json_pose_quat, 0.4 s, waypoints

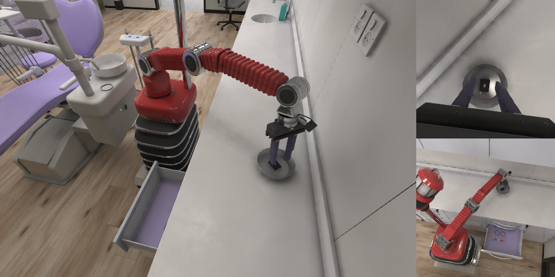R 455 698 544, 14 10 -98, 58 -82 0, 56. Camera 978 551 1163, -66 -17 -73, -23 97 -2
{"arm": {"position": [0.455, 0.698, 0.544], "rotation": [0.025, -0.949, -0.302, -0.083], "gripper": 0.056}}

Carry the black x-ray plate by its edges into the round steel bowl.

{"arm": {"position": [0.444, 0.691, 0.599], "rotation": [0.052, -0.939, -0.298, -0.164]}}
